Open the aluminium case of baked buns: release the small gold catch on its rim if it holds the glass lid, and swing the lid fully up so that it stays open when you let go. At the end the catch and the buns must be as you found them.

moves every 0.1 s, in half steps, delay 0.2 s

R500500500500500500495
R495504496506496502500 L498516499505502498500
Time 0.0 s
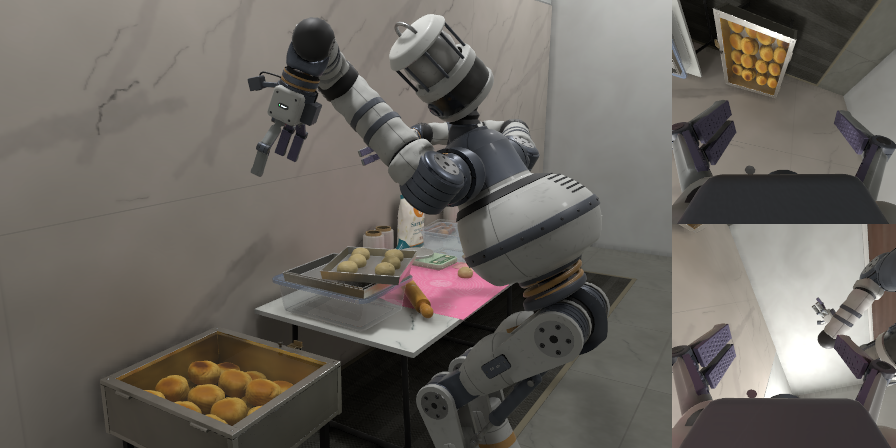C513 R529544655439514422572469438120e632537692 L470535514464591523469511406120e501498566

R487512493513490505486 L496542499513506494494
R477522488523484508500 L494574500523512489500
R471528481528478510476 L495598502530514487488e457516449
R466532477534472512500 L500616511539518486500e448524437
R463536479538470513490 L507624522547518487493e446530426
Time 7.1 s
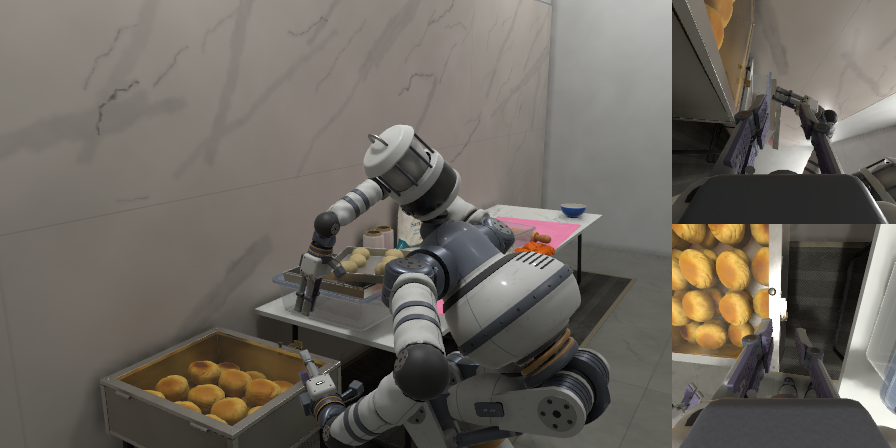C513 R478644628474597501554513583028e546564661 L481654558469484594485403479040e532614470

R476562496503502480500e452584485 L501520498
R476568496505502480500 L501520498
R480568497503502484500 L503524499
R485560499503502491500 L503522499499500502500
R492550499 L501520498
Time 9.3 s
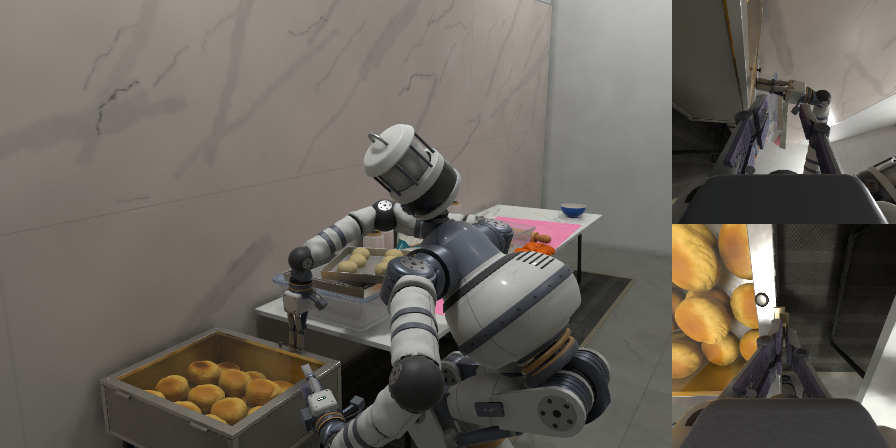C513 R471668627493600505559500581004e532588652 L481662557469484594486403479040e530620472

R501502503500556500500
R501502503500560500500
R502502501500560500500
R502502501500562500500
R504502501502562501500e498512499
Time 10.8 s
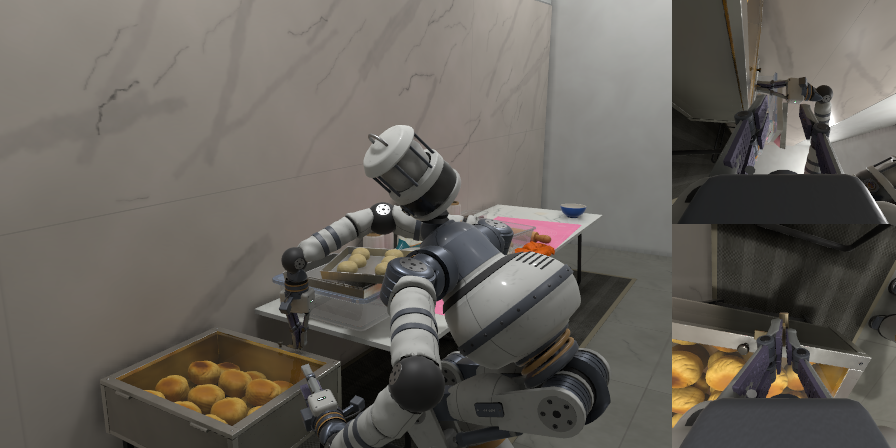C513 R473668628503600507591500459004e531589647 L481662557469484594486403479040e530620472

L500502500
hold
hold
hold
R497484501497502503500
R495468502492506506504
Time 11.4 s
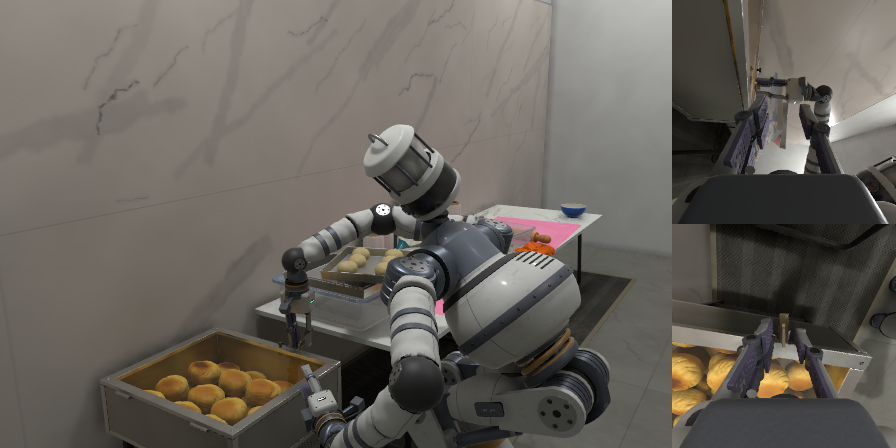C513 R473668628504600507591500458028e531590647 L481662557469484594486403479040e530620472

R489460507486512510500
R483462511480516514506
R476472515475518517500
R474482514475518517500
R473494512476518515500
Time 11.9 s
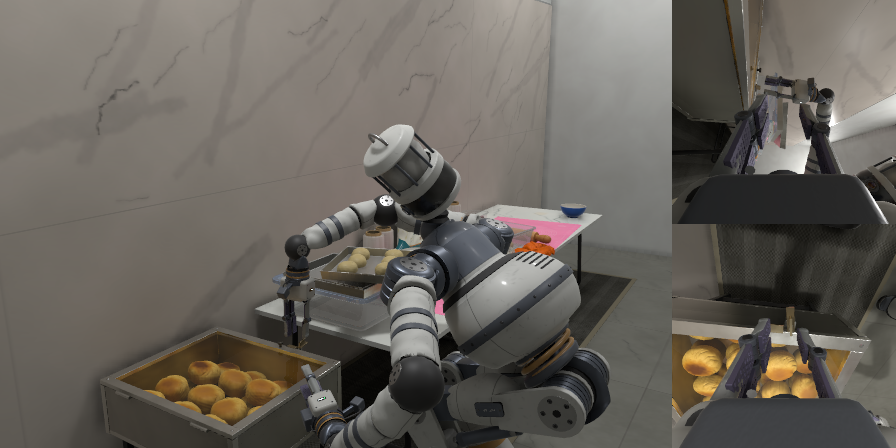C513 R470661629495600497587502450034e533585653 L481662557469484594486403479040e530620472

R474502508475518517500
R475512506475518517500e514526543
R478518503477518517503
R481526500478518515500
R484528497480516514500
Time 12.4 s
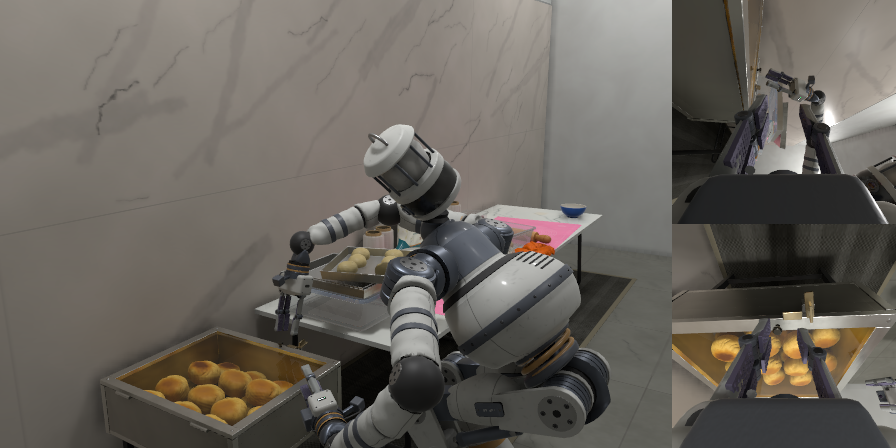C513 R464661632480595477577501437034e537587663 L481662557469484594486403479040e530620472

R487532493486510510500
R488530492
R492524493
R493514495
R497506497
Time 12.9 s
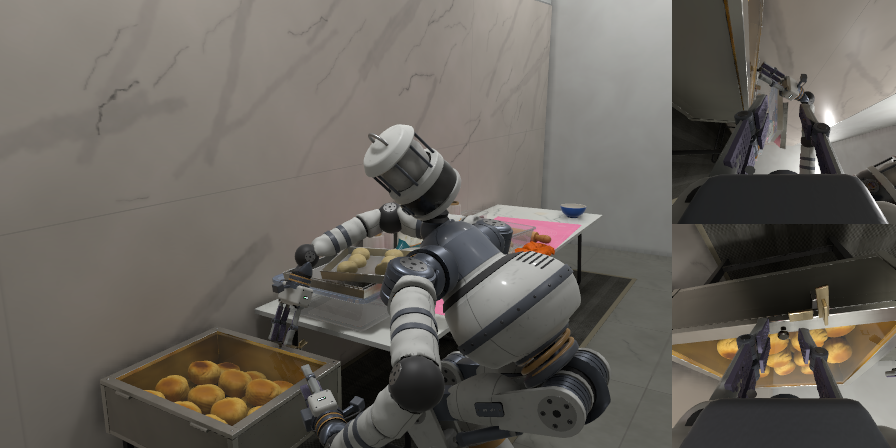C513 R460668630470590469571500430037e539594668 L481662557469484594486403479040e530620472

hold
hold
R499504496498500499463
hold
hold
hold
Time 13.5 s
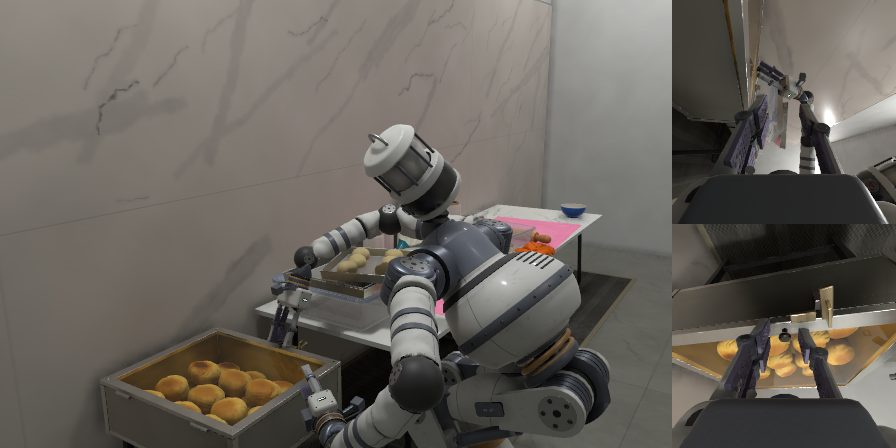C513 R459669630469590469571500429037e538595667 L481662557469484594486403479040e530620472

R502506494
R498506499499500502500
hold
hold
R497494497503500499500
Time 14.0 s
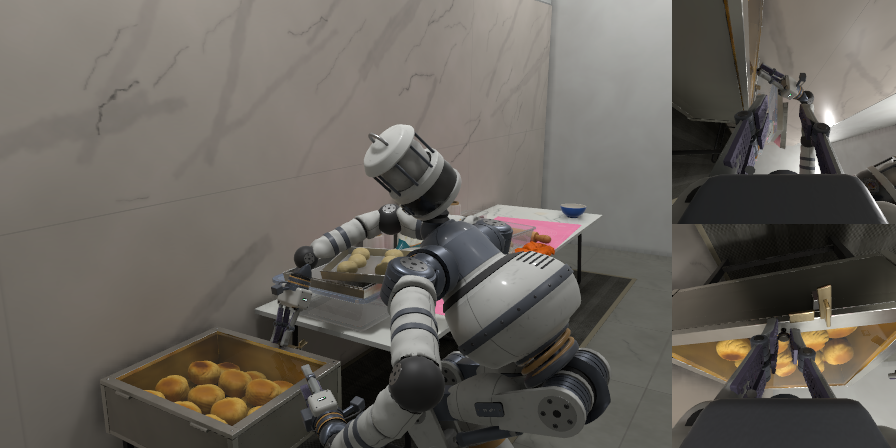C513 R460668630469590469571500429015e538594667 L481662557469484594486403479040e530620472

R497480497506500496500
R494460494508500494500
R493438491511500493500
R490424486516498491500
R487416483517498489500e482466443
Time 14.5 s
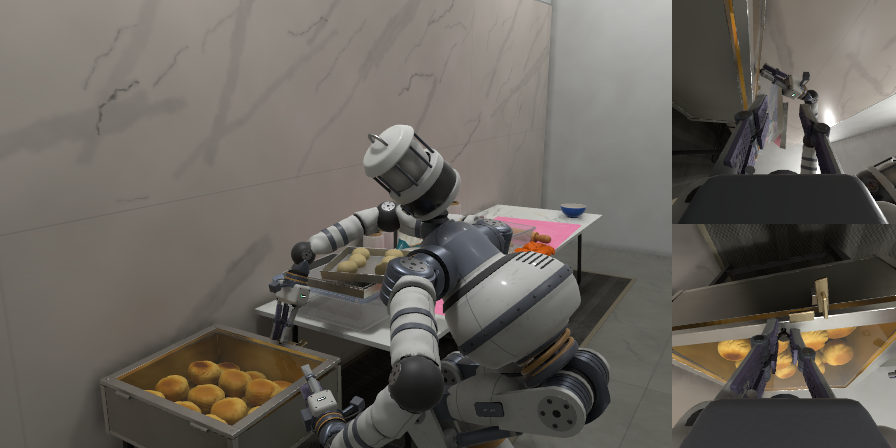C513 R459665630473593474571501429014e537592665 L481662557469484594486403479040e530620472

R485422482516498491500e485476442
R487434483513500494500
R488452485508500496500
R489464488504500499500
R493478491502500501500
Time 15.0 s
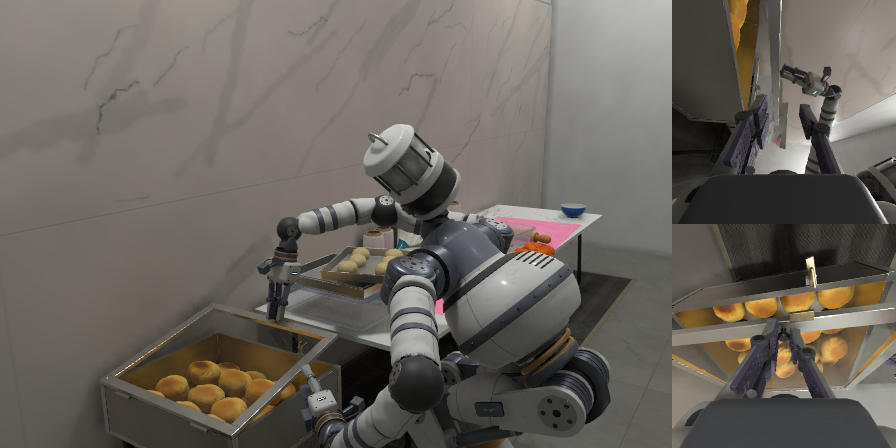C513 R457648627483598488572503430014e533585651 L481662557469484594486403479040e530620472

hold
hold
hold
L497500509
L493498521
L490498535499500502500
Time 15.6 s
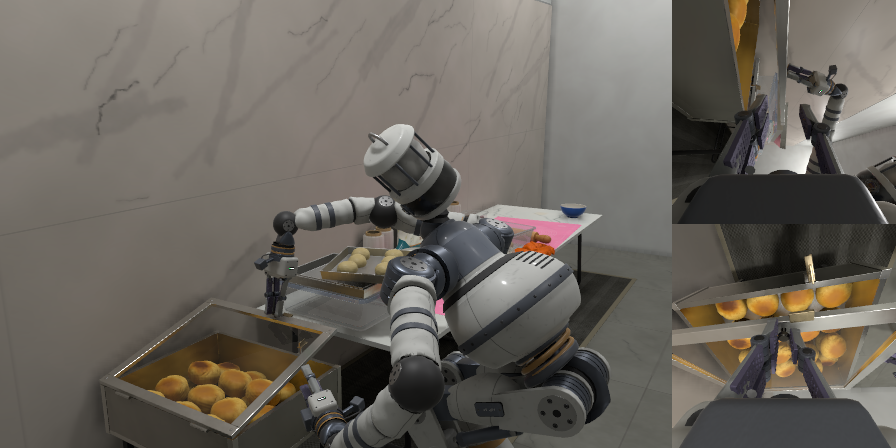C513 R457645626485598490572504430014e532584646 L481662557469484594486403479040e530620472

L488498540497500501500
L486496546
L484494545
L487494542
L489496532
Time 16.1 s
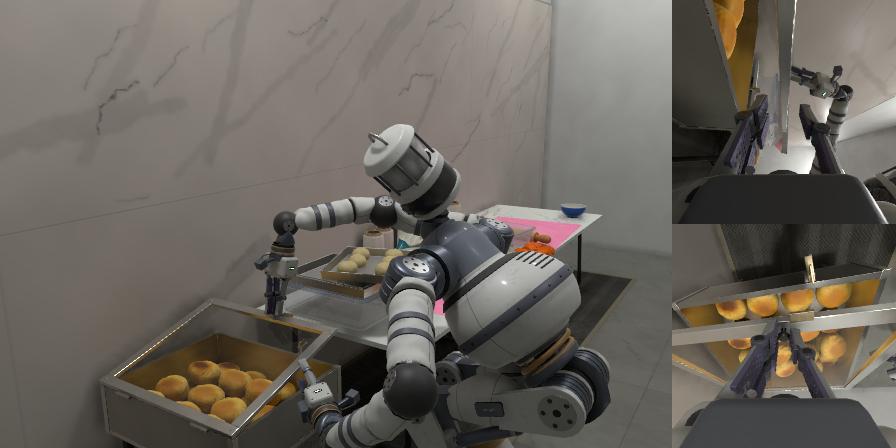C513 R457645626485598490572504430014e532584646 L479662566469484594487403479040e527625473

L492498523
L495498515
hold
L499500502
hold
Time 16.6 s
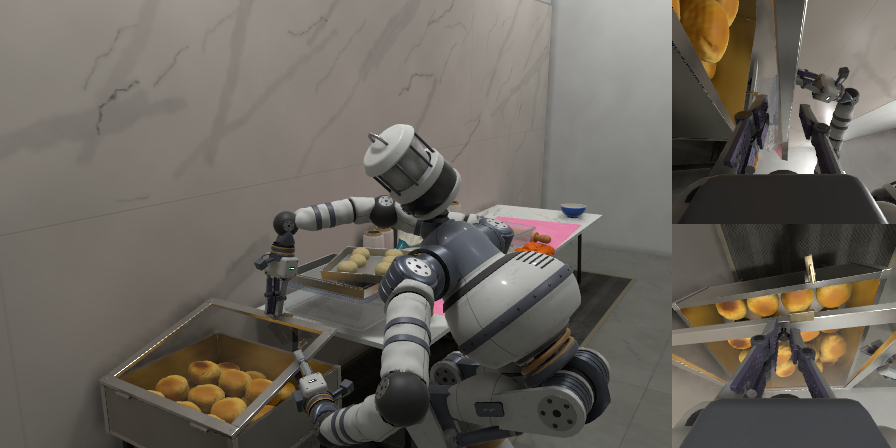C513 R457645626485598490572504430014e532584646 L476661573469484594487403480040e525629475

L500500500499500502460
hold
hold
hold
hold
hold
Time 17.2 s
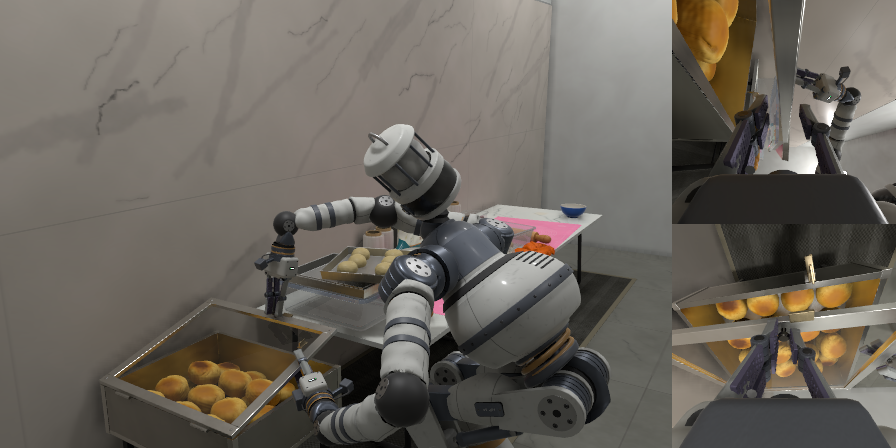C513 R457645626485598490572504430014e532584646 L476661574470485594487403480040e524629475

hold
hold
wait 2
R500500500500500500500
hold
hold
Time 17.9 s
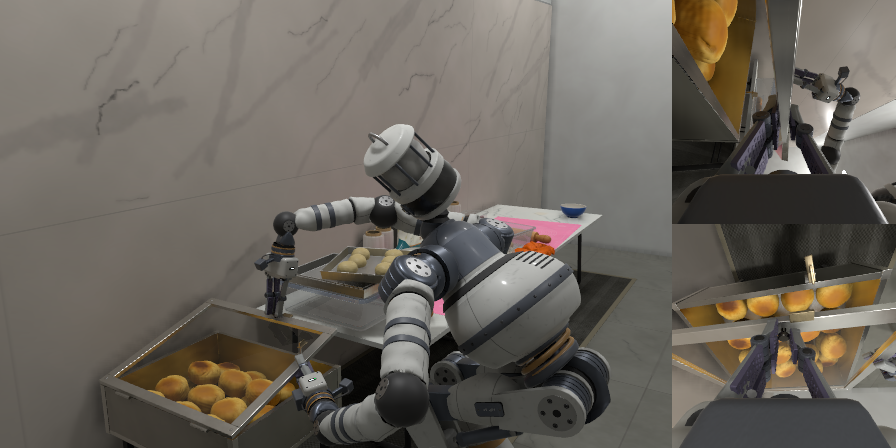C513 R457645626485598490572504430014e532584646 L476660574470484594487403480010e524629475

L501498498501498498500
R500500500
hold
hold
hold
hold
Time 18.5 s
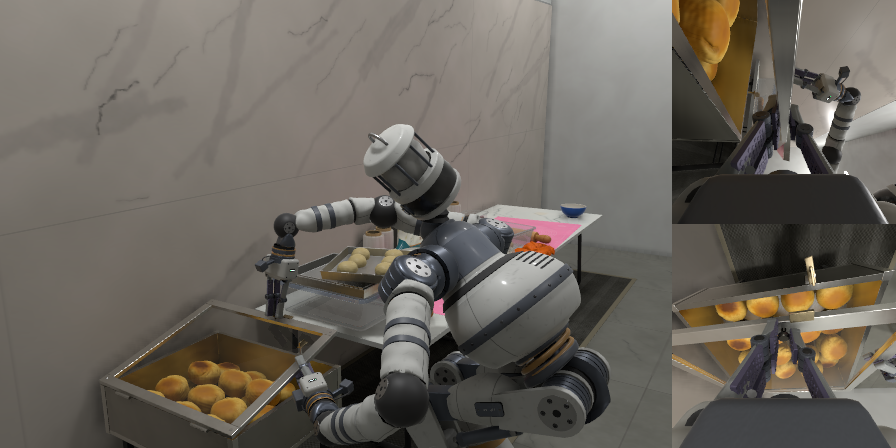C513 R457646626485598490572504430014e532584647 L476661574470485594487403481010e524629475

R501496498500500500522
hold
hold
hold
hold
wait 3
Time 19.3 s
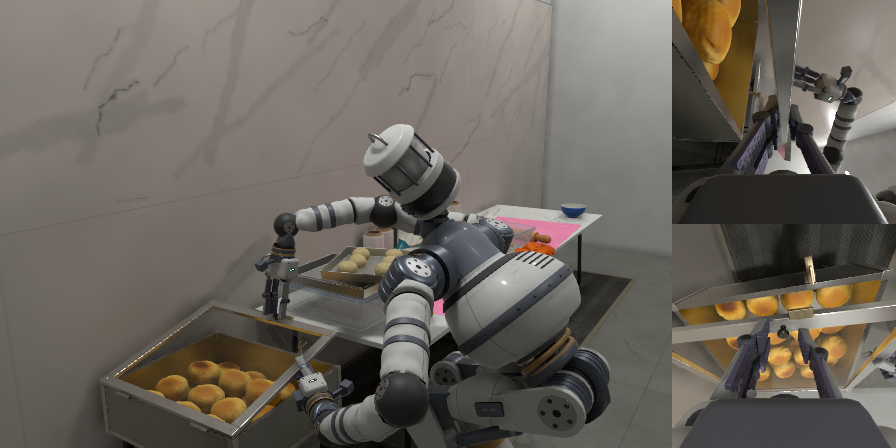C513 R457646626485598490572504430036e532584647 L476662574470486594488403482010e524629475

R500488500499500502500
R499468497
R507454505 L499492497
R524452517
R545458535501498498497
R561470549503496497500
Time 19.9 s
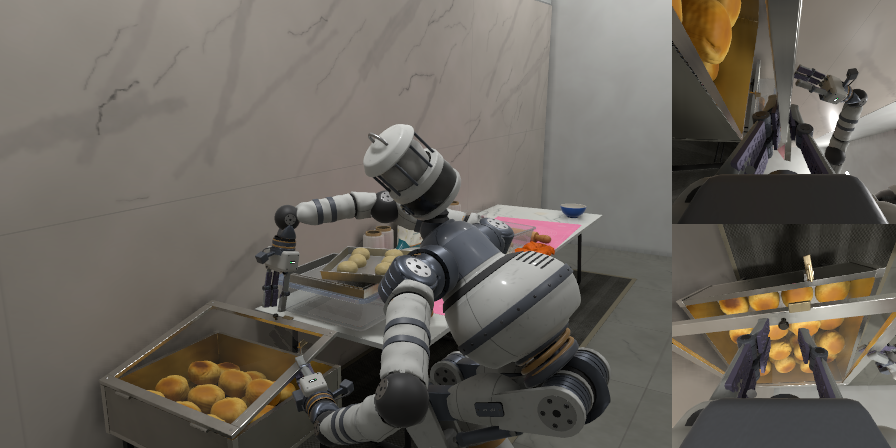C513 R457641626484598490572505430036e533581647 L476662574470486594488403482010e524629475

R566480553504494495496e546462569 L497486497505500498500
R561486549e545470560 L496476494509500493500
R543490534501496496500e533480539 L493462489516500491500
R522496516501498496500e514492515 L491450484522498486500
L485436478527498484500
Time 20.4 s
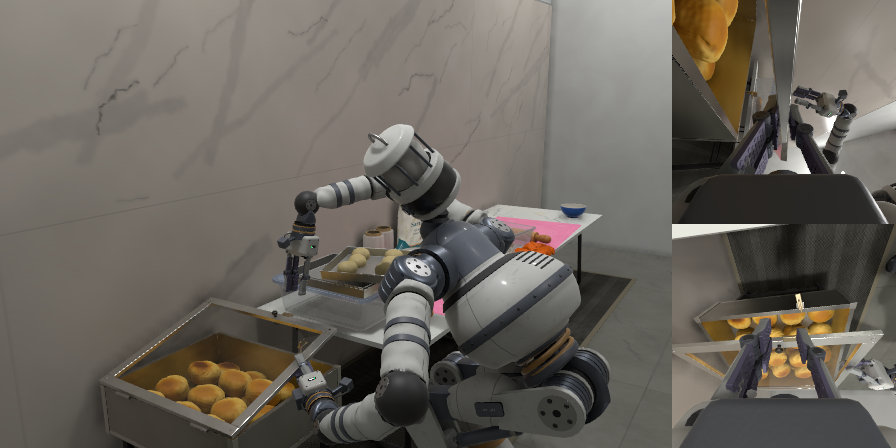C513 R472633638485598491574505433032e544569662 L476659574469484594485403479010e524629475

R502500501 L481426470531498479500
L475420464535498478500
L473420457536498477500
L468424453538498477500
L465428448538498477500
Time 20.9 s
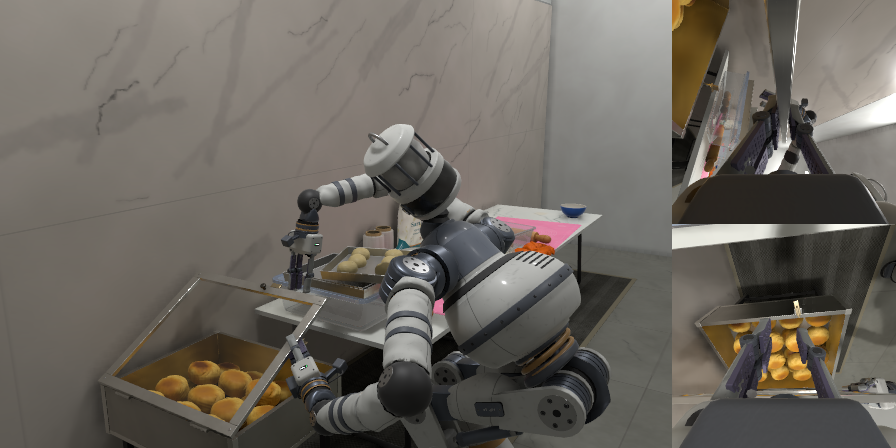C513 R474633639486599491574504433033e545568664 L472645569466471590472412461010e525623473

R501502498 L463432442538498477500
R501508496503498499500 L460436439538498477500
R500514494503494497500 L459444437536498477500
R501520492504492495500 L456448432536498477500
R501524490506492494497 L453454428536498477500
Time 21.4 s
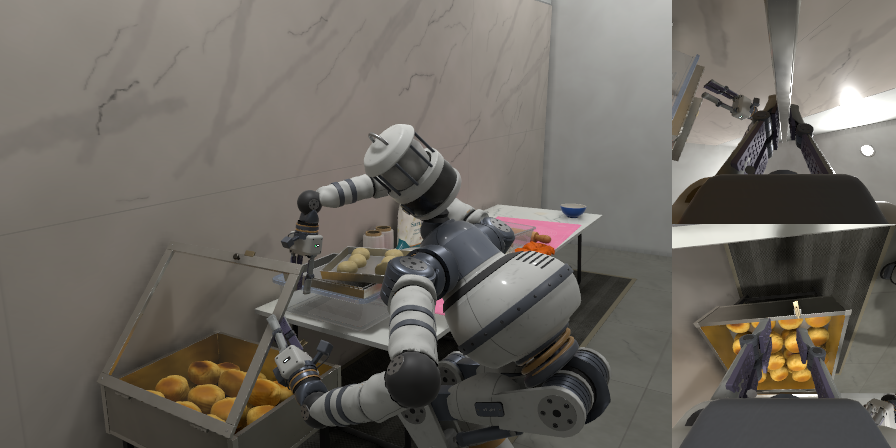C513 R474634639487599492575504434032e545569664 L463627556458453577455437437010e528618471

R502530488506492494500 L451462428536498477500
R501532485506490494500 L452468426536498477500
R499532485506490494500 L450474425536498477500
R500532483506490494500 L449480423536498477500
R500532483506490494500 L451488423533498478500
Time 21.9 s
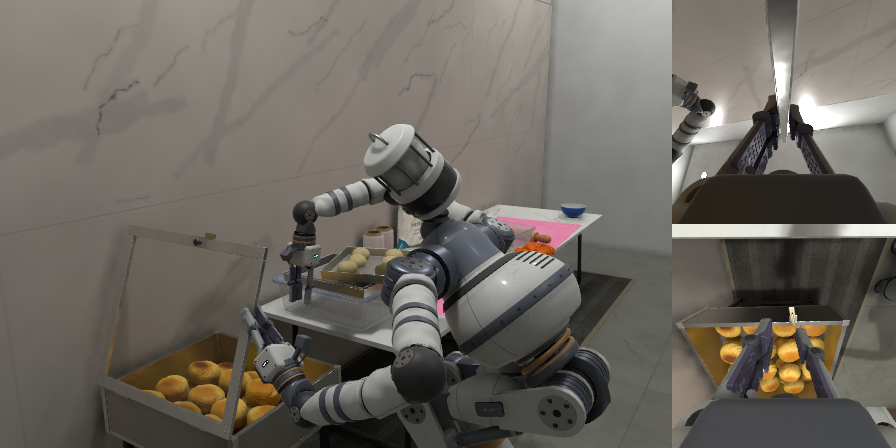C513 R474640636492600496580503440030e541572660 L453617541448443563446464424010e531616471

R498530482506490494500 L449494423533498478500
R496528482508490494500 L449500421534498476500
R498530482508490494500 L453506428531498477500
R498530482506490494500 L459510437528498480500
R496528482506492494500 L467512448522498485500
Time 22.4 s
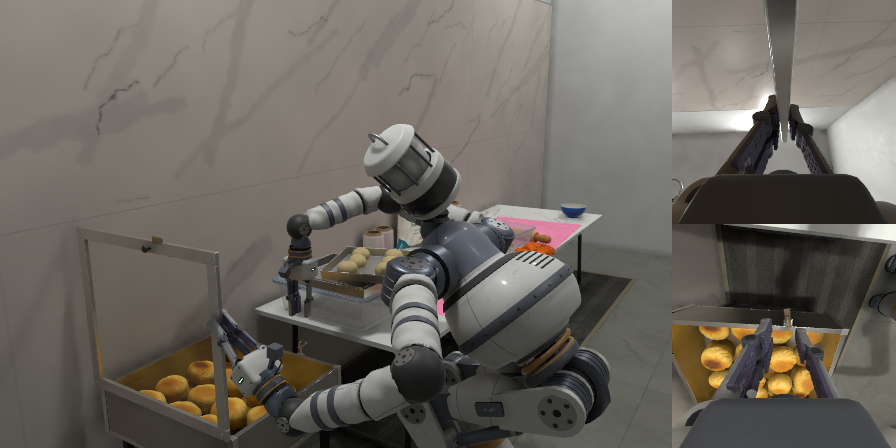C513 R473649632499600502585502448029e536576654 L439613520435438544443503418010e530616471

R495526483506492496500 L475512457519498488500
R496520486505494498500e487522483 L483510471513498492500
R498516489503494497500e491522490 L491508482508498494500
R498510493e494518494 L497504490
Re496510499
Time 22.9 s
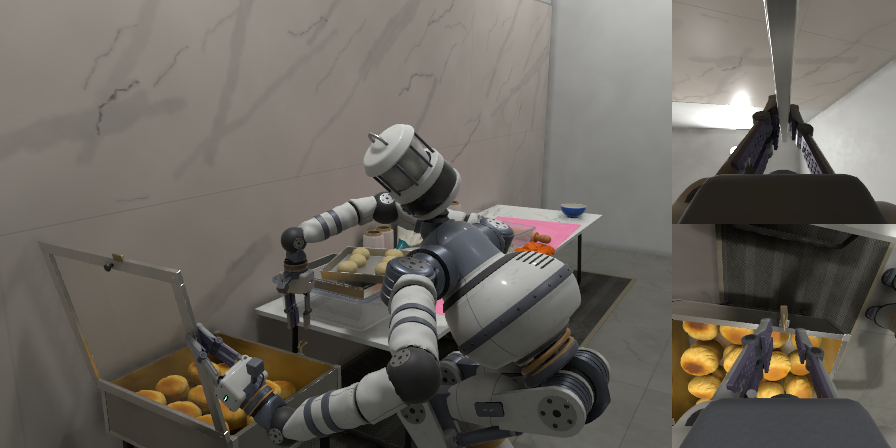C513 R473655628503600507589500454029e533582647 L431615510427440533444524420010e529616471

L503502499
hold
hold
L500500500500500500500
hold
hold
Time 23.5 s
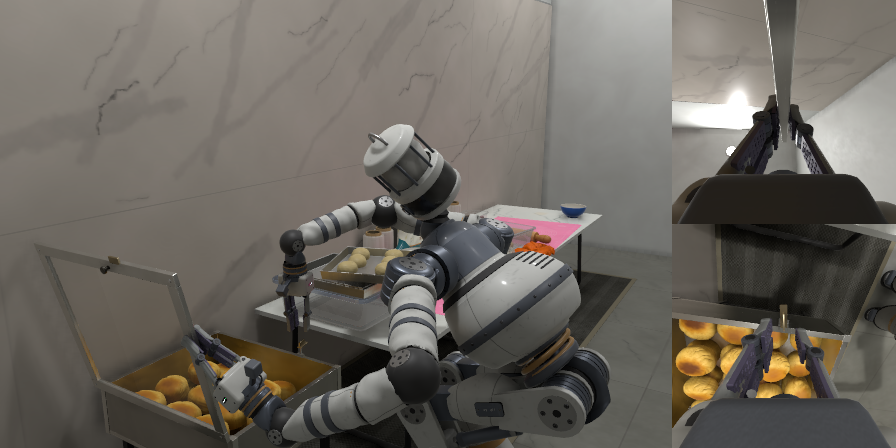C513 R473656627504600507589500455030e532584647 L431616509427440532445525420010e528616471

hold
L500500500500500500500
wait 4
R500512500 L500500500500500500531
R502524501500498500500
R501538503
R502542505500498500500
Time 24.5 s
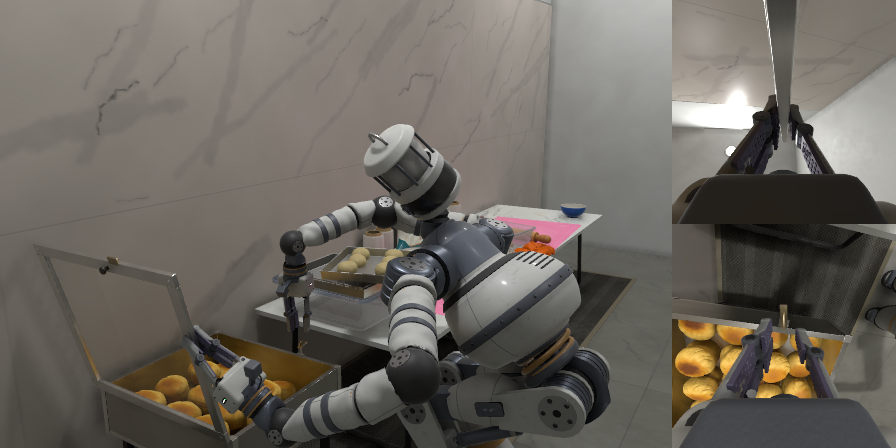C513 R473657627504600507589500455030e532585647 L431616508426440532445526421010e528616471

R501542504
R501536503
R499524502
R500514500
hold
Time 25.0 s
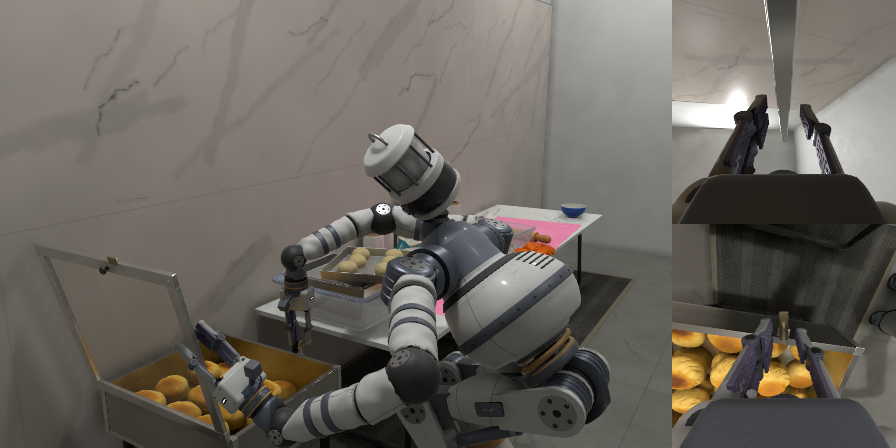C513 R473667628504600507590500456029e531589647 L431616508426440532445526421042e528616471

R502502501
hold
R499500502500500500471
hold
hold
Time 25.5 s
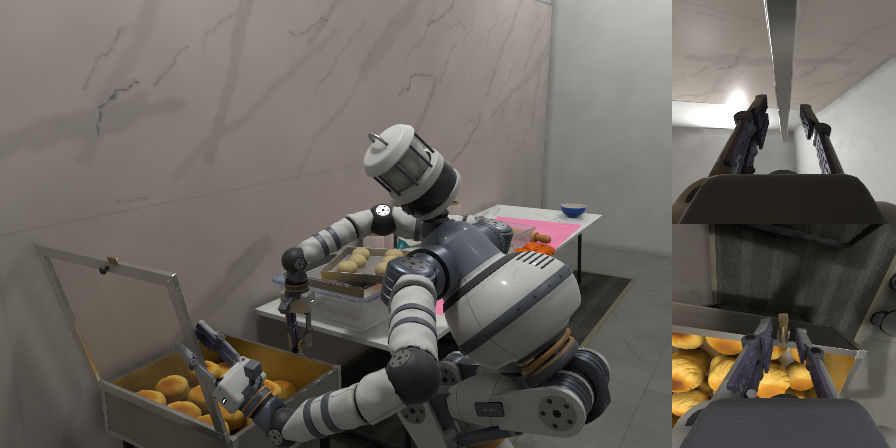C513 R473668628504600507590500456029e531590647 L431616508426440532445526421042e528616471

hold
hold
hold
hold
hold
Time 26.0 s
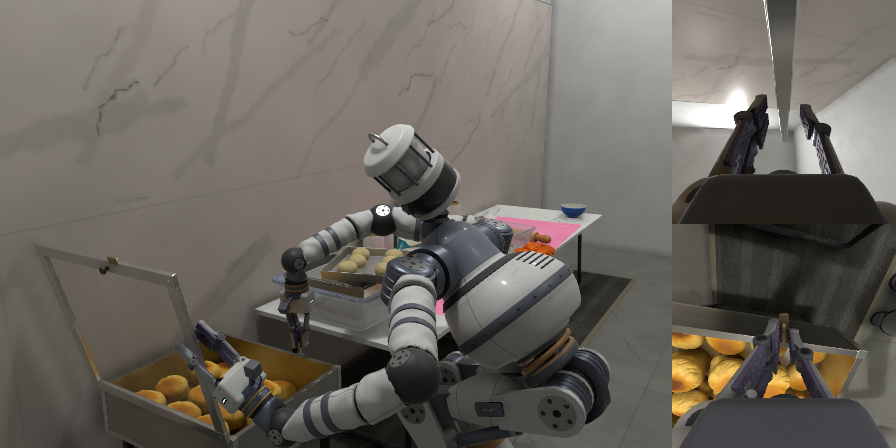C513 R473668628504600507590500456010e531590647 L431616508426440532445526421042e528616471

R500500500500488500500 L511508498497500501500
R500500500500474500500 L526518492497500501503
R498500499500460500500 L539528486
R498500499500452500500e503502510 L545534482500500500506
R498500499500444500500 L552542478
R498500499500442500500 L555546475502500501503
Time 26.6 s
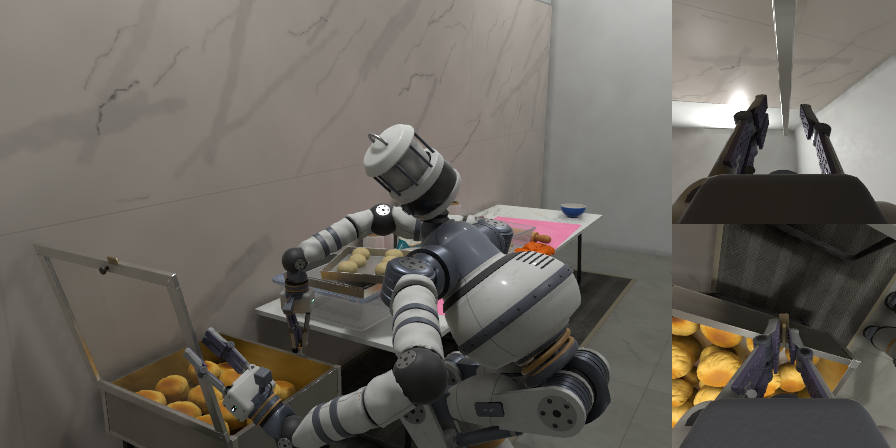C513 R473668628502600508597500475010e531590647 L436620507427440532445525420042e531617471

R498500499500440500500 L553546476e517498500
R498500499500438500500 L545538480e503492499
R498500499500438500500 L535530485e496492499
R498500499500440500500 L525520490499500502500
R498500499498440499500 L513510494
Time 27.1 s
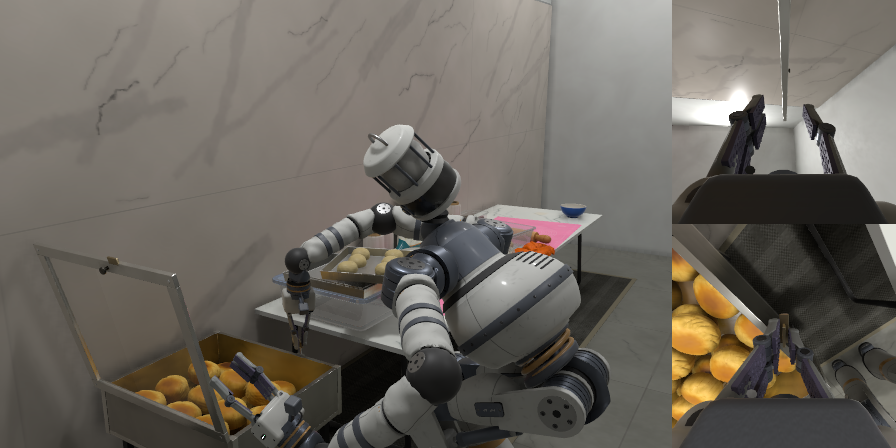C513 R472668628498600509598500522010e531590650 L448630501426440532445525420049e537616471

R499500497498440499500e503508516
R499500497500444500500 L500500500
R499500497500450500500
R499500497500460500500
R499500497498470499500
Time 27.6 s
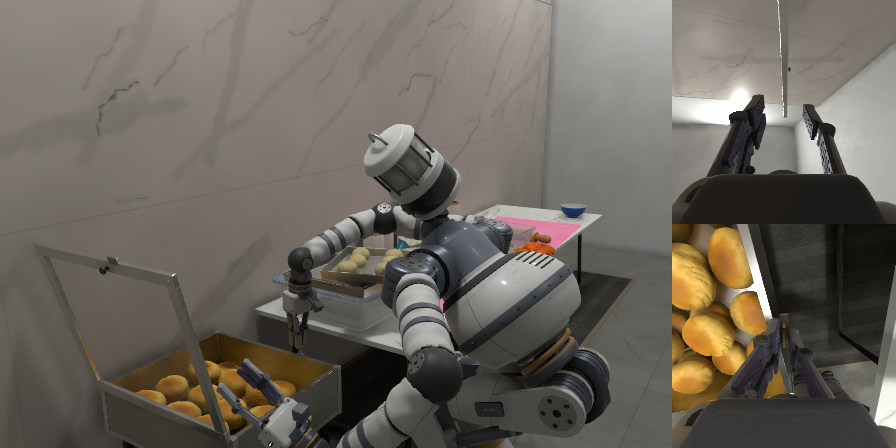C513 R471668628494600506570500571010e532591653 L451632500427440532445525420049e537616471

R500500500500482500500
R500500500500492500518
R500500500500494500500
hold
hold
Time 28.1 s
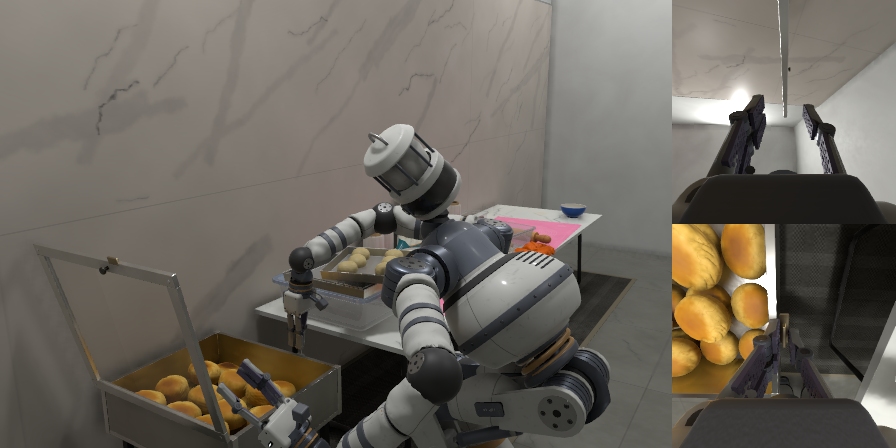C513 R471668627493600505557500582010e533591654 L451632500427440532445525420049e537616471

hold
hold
hold
hold
R501484498
R503464499
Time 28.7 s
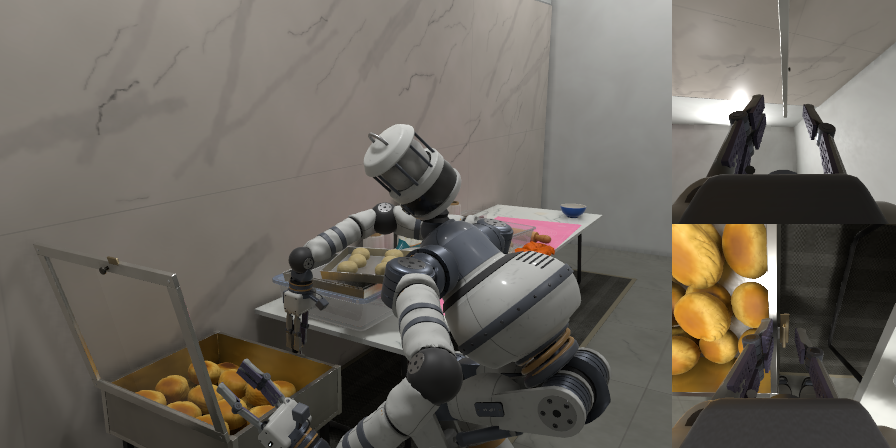C513 R471668627493600505555500583028e533591655 L451632500427440532445525420049e537616471

R507446498499500502500e511468512
R511436500498500506506e521456524
R518428502497500514500e531446538
R523426502497500520510e543440547
R525432502496500522500e543454551
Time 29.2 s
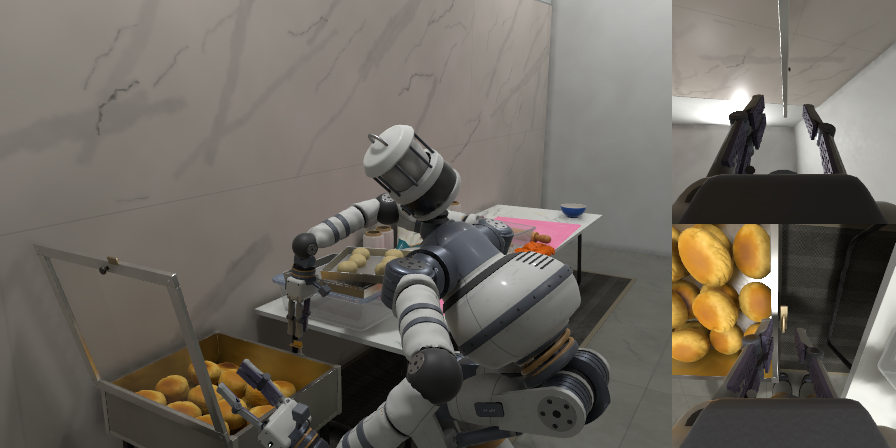C513 R473657627489599504555503583028e535585657 L451632500427440532445525420049e537616471

R523442502495500520512e540474550
R516454503497500516500e531486538
R512470502497500509500e520496526
R506484502499500504500
hold
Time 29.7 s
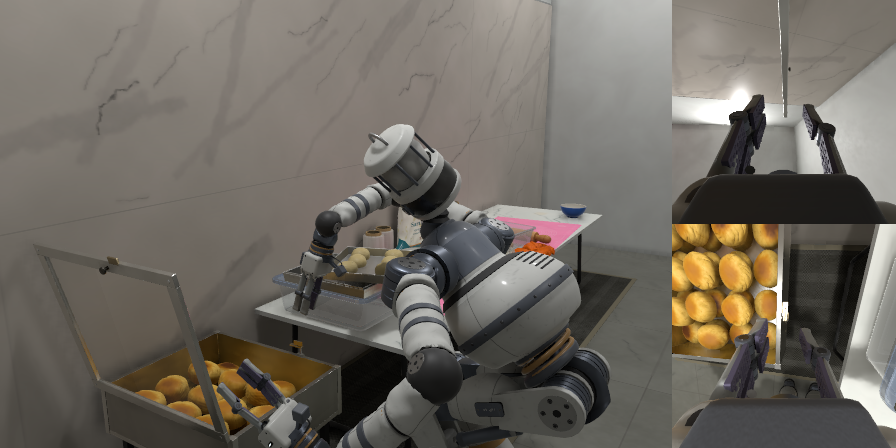C513 R478642628472596502553514583040e545574669 L451633500427440532445525420049e537616471

R500500500500500500500
hold
hold
hold
hold
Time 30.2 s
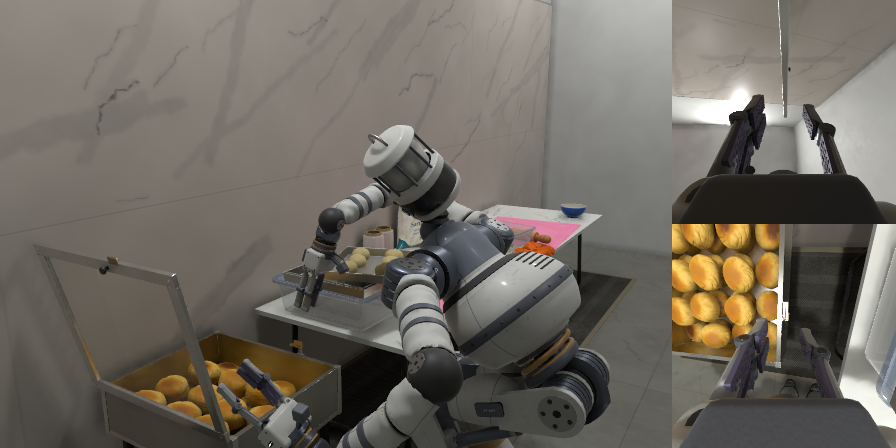C513 R479641628471596501553515583040e546574670 L451632500427440532445525420049e537616471

hold
hold
hold
hold
hold
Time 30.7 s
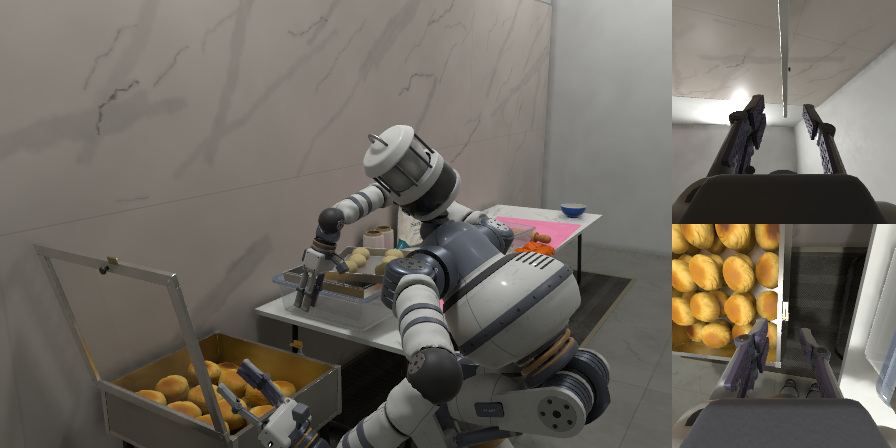C513 R479641628471596501553515583040e546574670 L451632500427440532445525420049e537616471

hold
hold
hold
hold
hold
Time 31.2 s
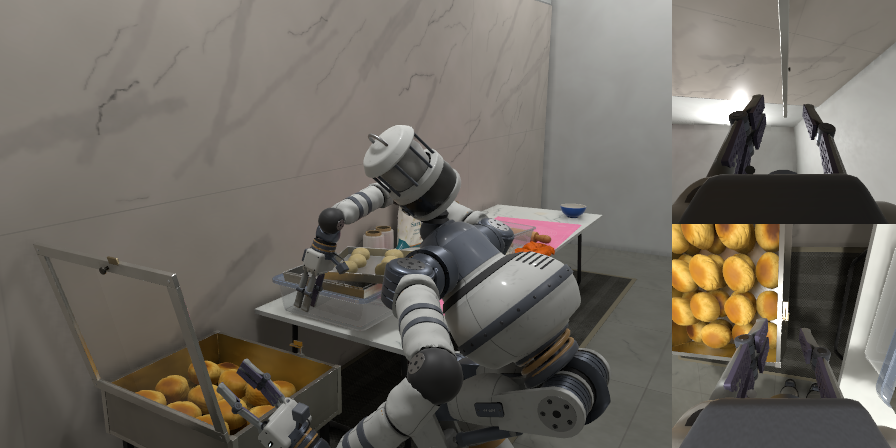C513 R479641628471596501553515583040e546574670 L451632500427440532445525420049e537616471

done
